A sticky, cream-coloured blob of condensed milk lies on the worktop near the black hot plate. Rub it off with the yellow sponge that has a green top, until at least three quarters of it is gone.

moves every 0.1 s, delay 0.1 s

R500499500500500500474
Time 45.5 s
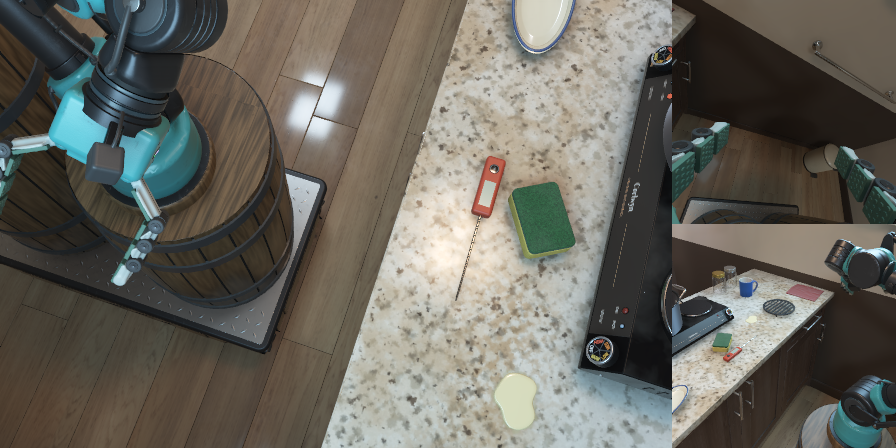C572 R430655293448560439415465538116

R506497501500499499500
R516495503501498498500
R528494505503496497500
R539493506504495495500
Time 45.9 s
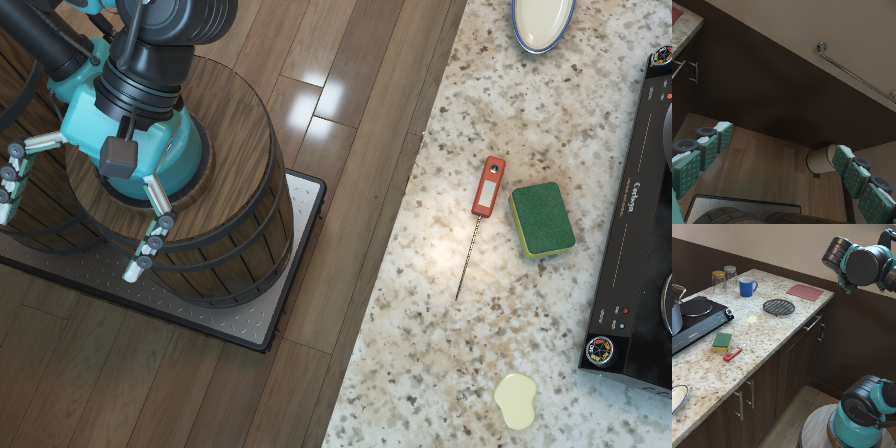C572 R440653294453563438412467533094

R548493507504494494500
R555494509505493493500
R558497511506492493500
R559500512506493493500
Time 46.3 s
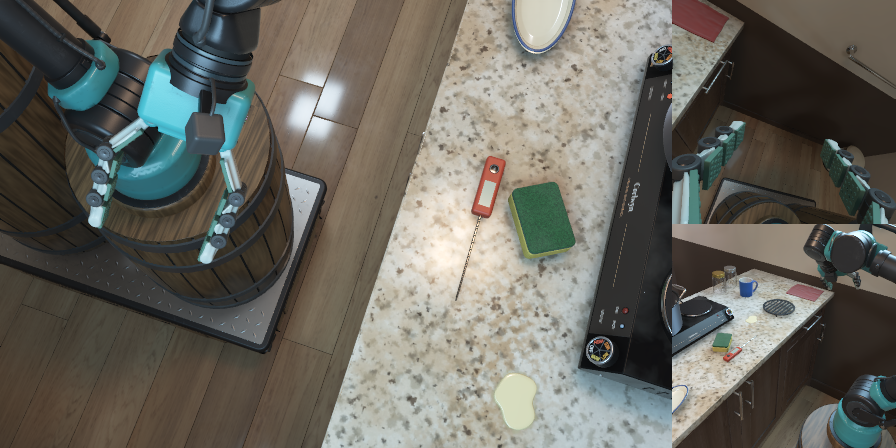C572 R461651298464570438407473523090

R560502512506493493500
R560505513507493493500
R559508514507493493500
R558510515506493493500
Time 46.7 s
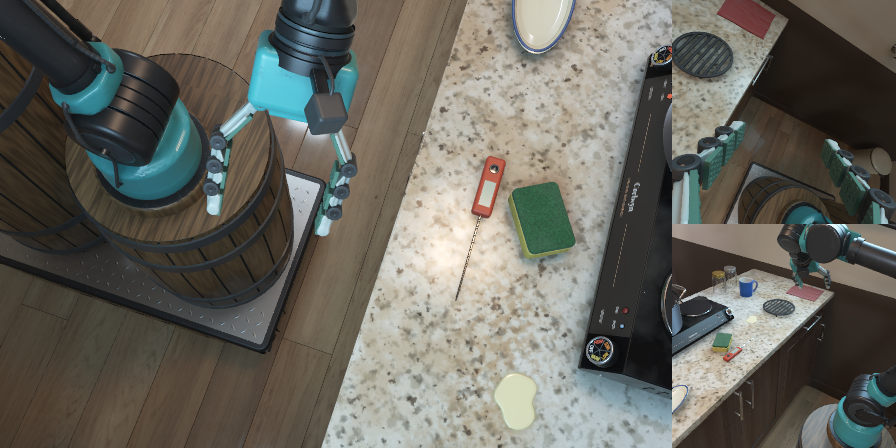C572 R487653303477578442403480512090

R557513516506493494500
R557516516507493494500
R556518516507494494500
R554520517507494494500
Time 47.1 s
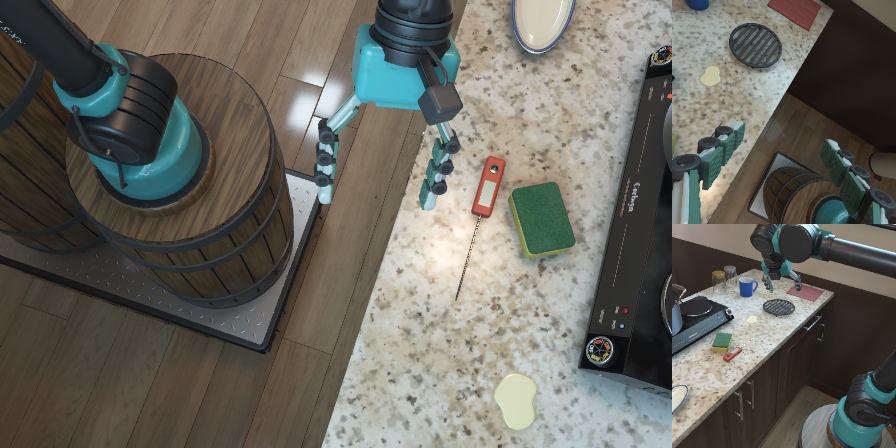C572 R513661309489584448401487501090

R553523518507494494500
R552524518506494495500
R551526518506495495500
R550529519507495495500
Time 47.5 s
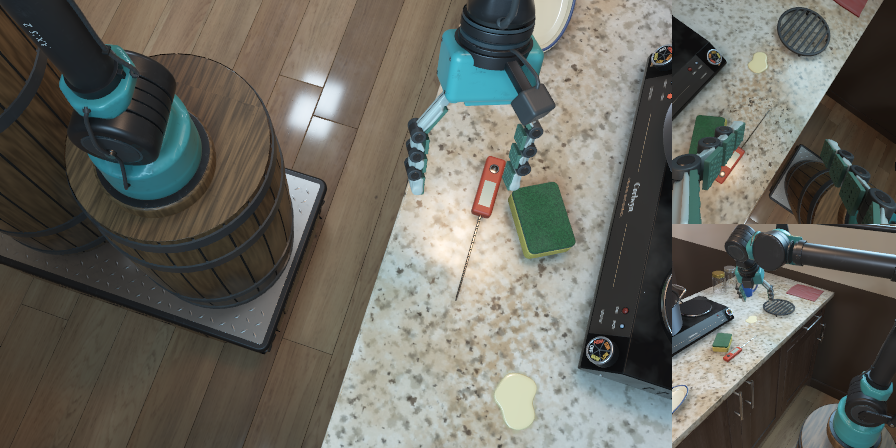C572 R536672317498589455400494492090

R548531519507495495500
R546532519506495496500
R541531517506495496500
R535528515505496497500
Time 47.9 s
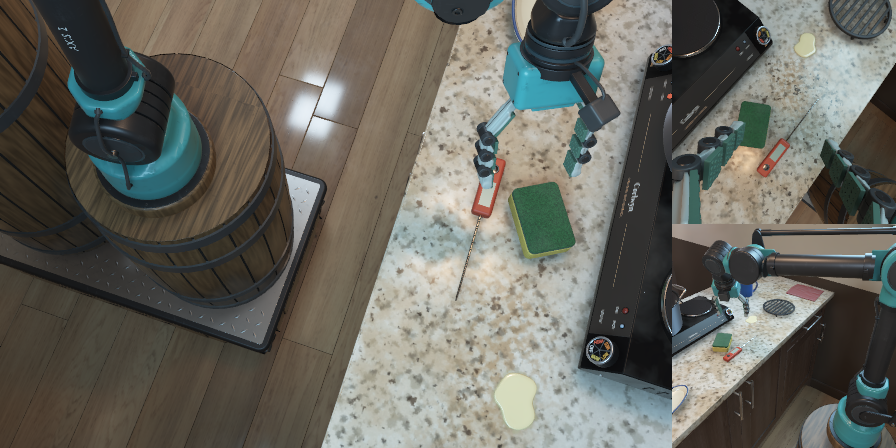C572 R558688325507593464401501484090

R527523512504497497500
R519518509504498498500
R511511505
R504503502501499499500
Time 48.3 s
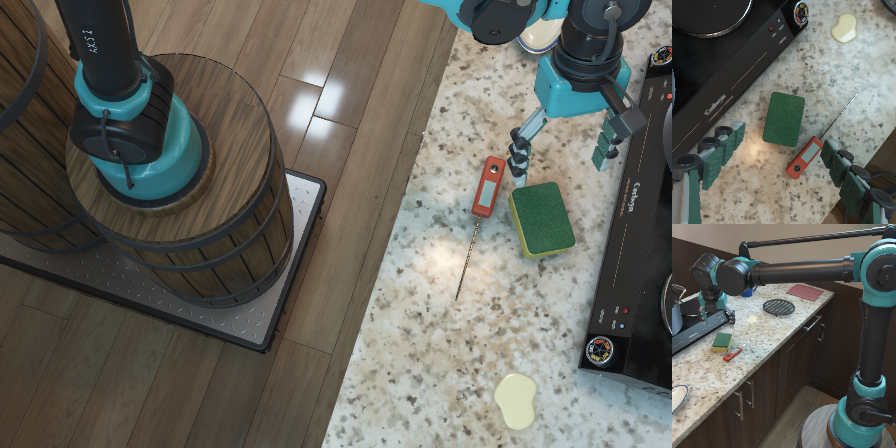C572 R566695329509594467402504482090

hold
hold
hold
hold
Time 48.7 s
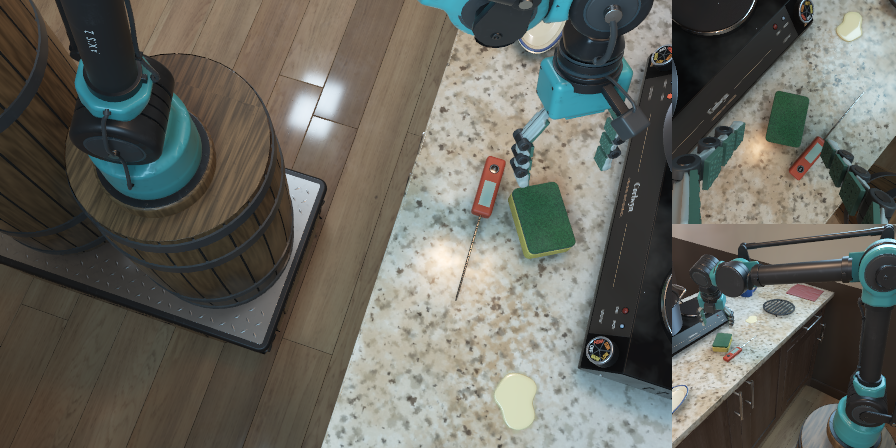C572 R566695329510594468402504481090

hold
R498498500
hold
R499498500
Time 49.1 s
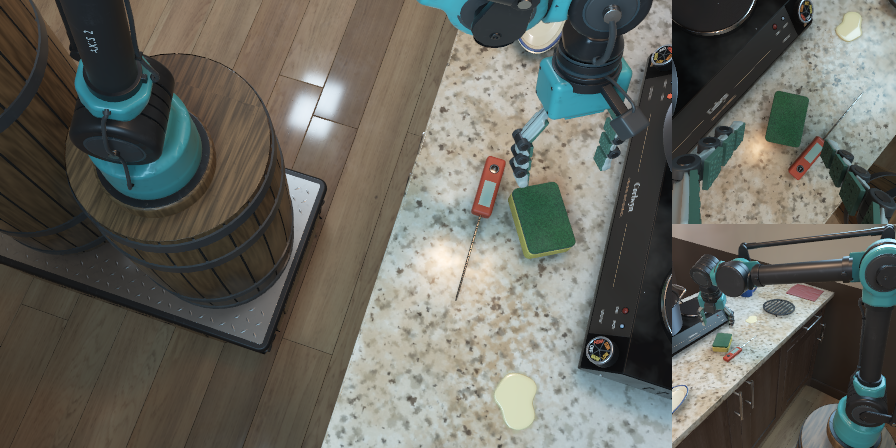C572 R566694329510594468402504482090

hold
hold
R498509498
R498521496
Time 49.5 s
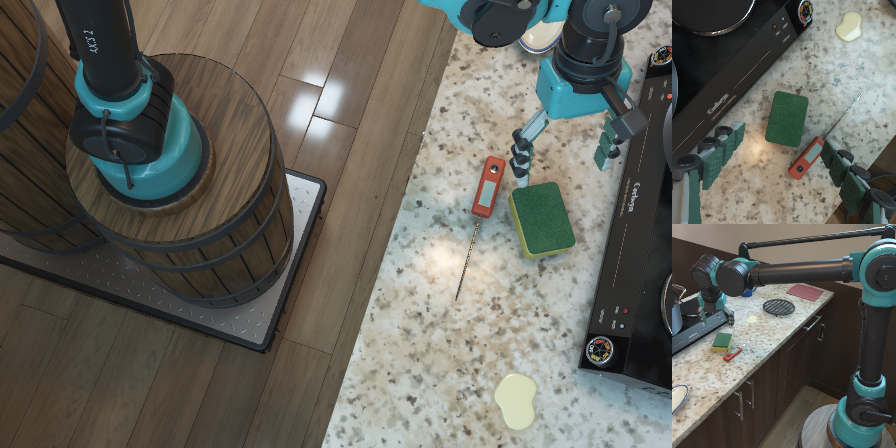C572 R565698328510594468402504482090

R498530494500501500500
R499534492
R500534490
R502531491
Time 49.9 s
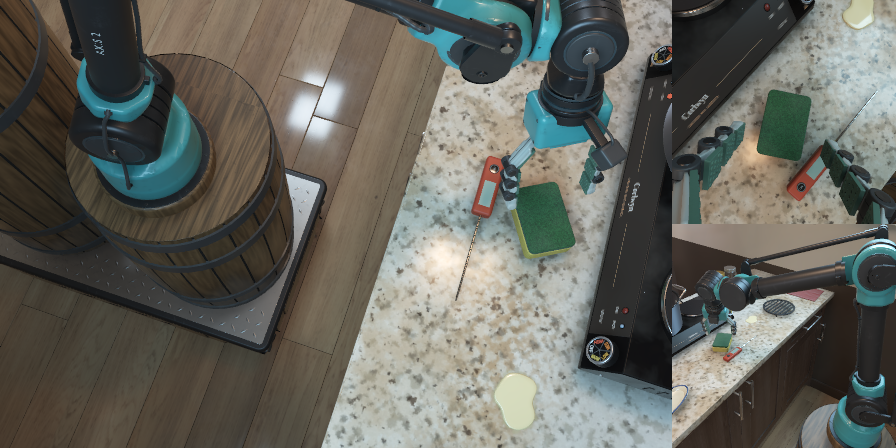C572 R565711325510594468402504482090

R502523493
R501515494
R500507497
hold
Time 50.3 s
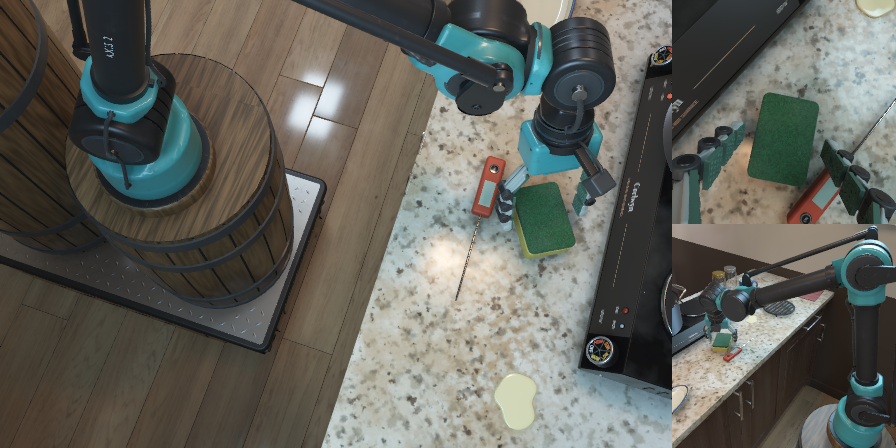C572 R566719322510594468402504482090

hold
hold
R499498500500500500460
R499498500500500500460
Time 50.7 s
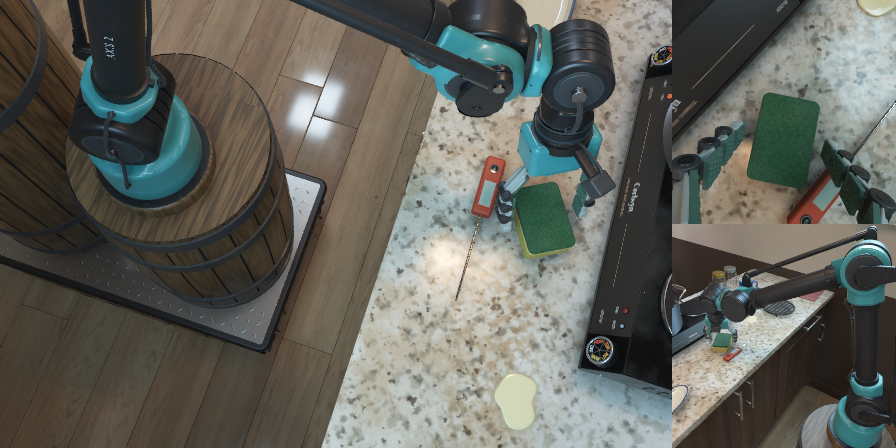C572 R566719322510594468402504482090

R499499500500500500460
hold
hold
R500498501500500500460
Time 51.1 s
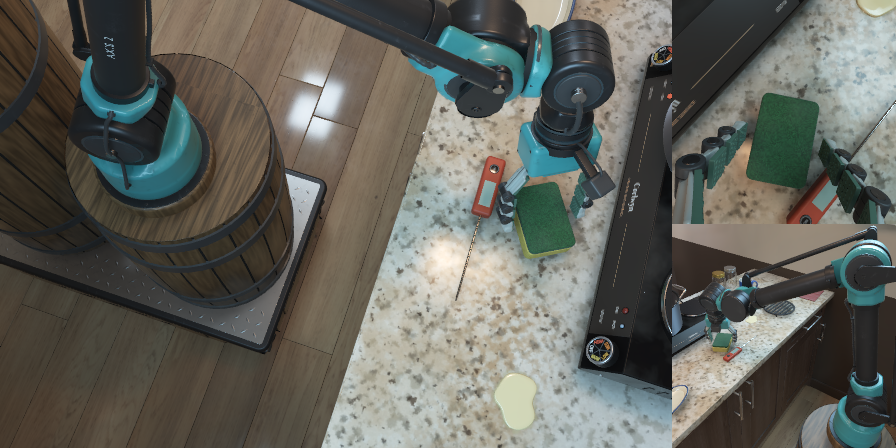C572 R566719322510594468402504482068

R500498501500500500466
hold
hold
R499500500500500499497
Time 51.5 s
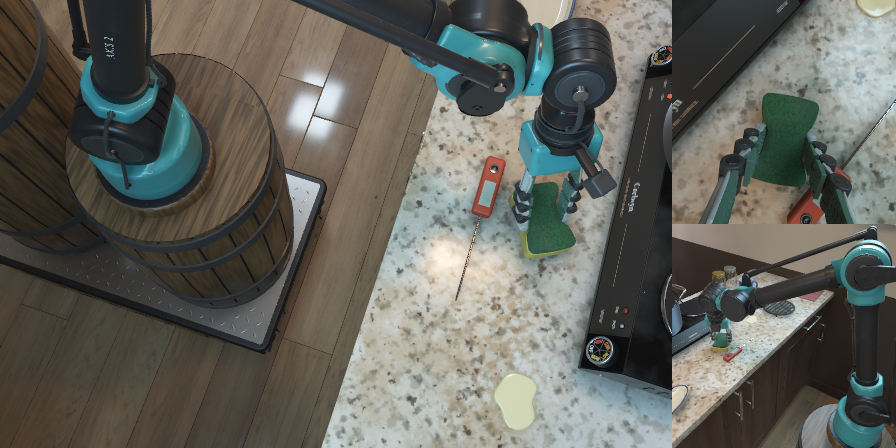C572 R566719322510594468402504482043

R499499499
R498492494500500500500
R496485487
R494481477
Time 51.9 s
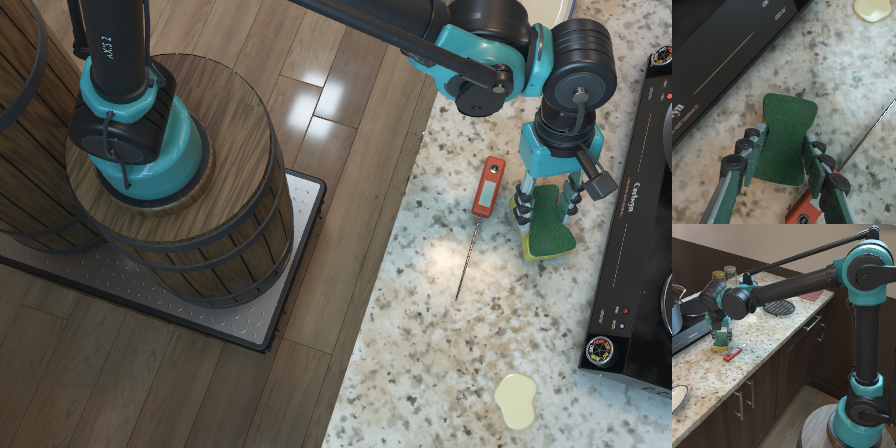C572 R566716319510594468402504482041

R492480467
R491484459
R490488455
R489492453499499500500
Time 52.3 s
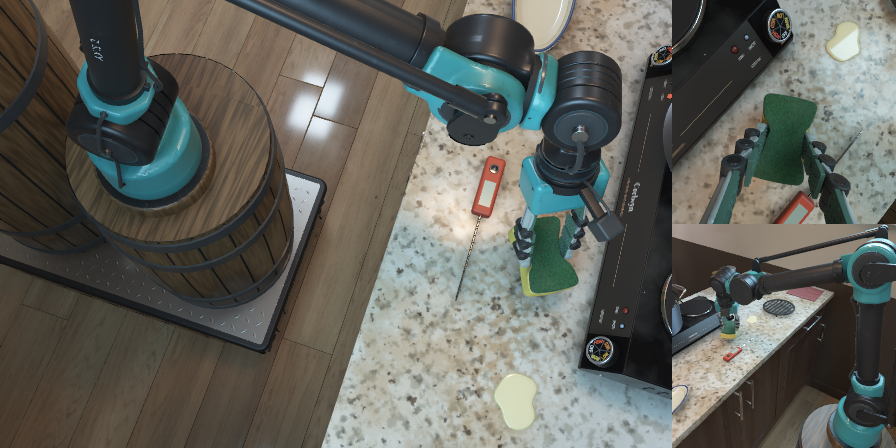C572 R562709302510594468402505482041

R488496452
R489499451
R490502452
R490507454
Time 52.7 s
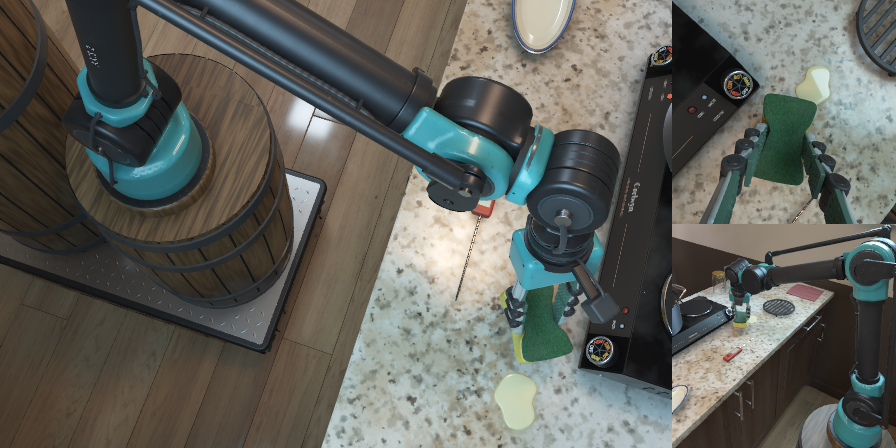C572 R557709280510594468402504481041

R490512456498499500500
R491516464
R493518474
R496517485
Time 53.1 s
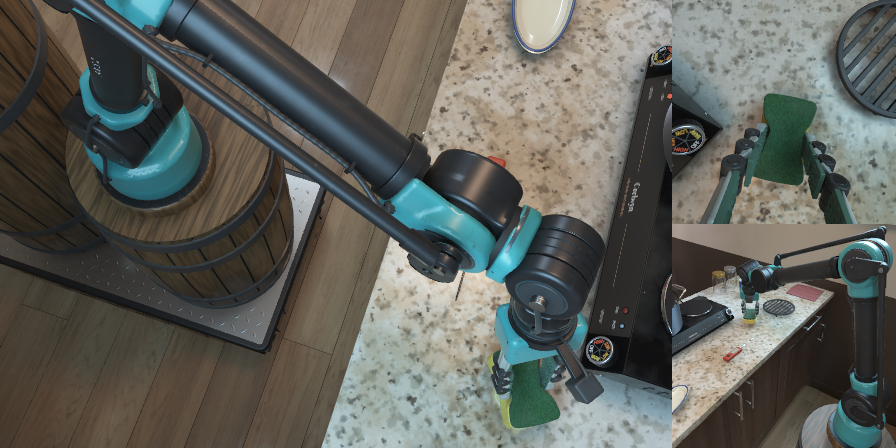C572 R553718263511594467402504480041

R498514493
R499507499
R500503500
hold
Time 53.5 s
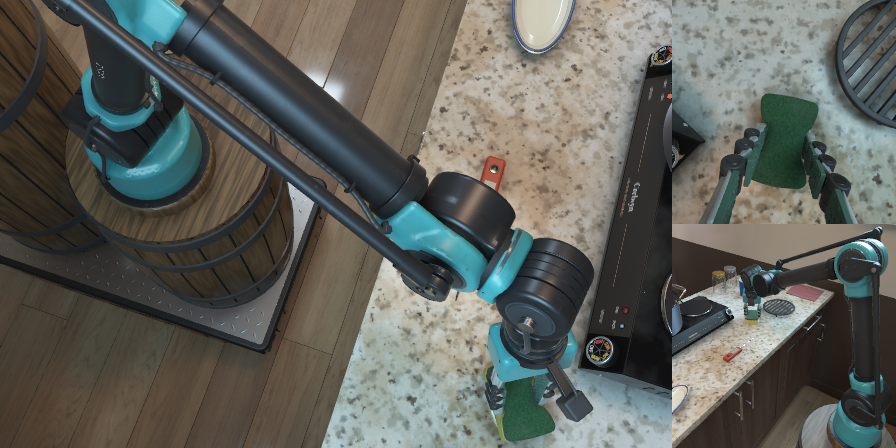C572 R552720262511594467402504480042

hold
hold
hold
hold
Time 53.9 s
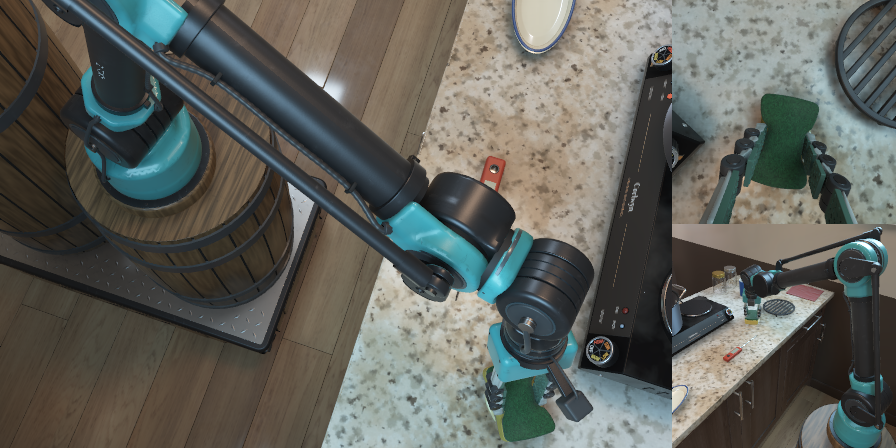C572 R552720262511594467402504480042

hold
R501503492
R502504485
R502503488
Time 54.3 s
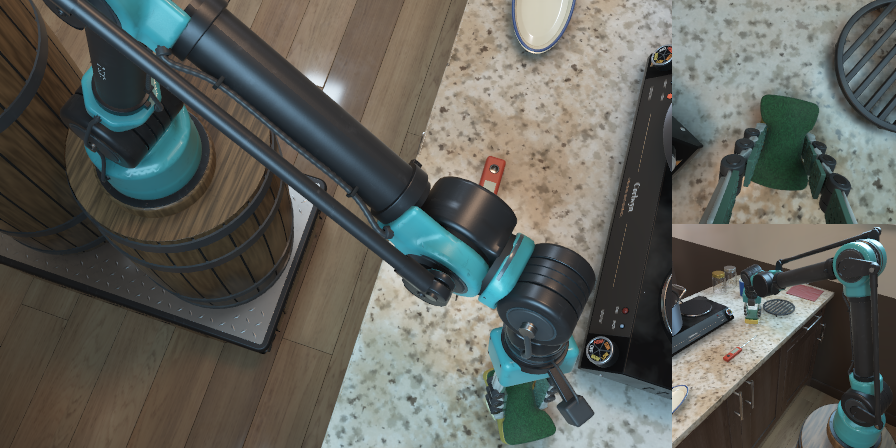C572 R553721259511594467402504480042

R502502497
R501502507
R500502515
R498502520
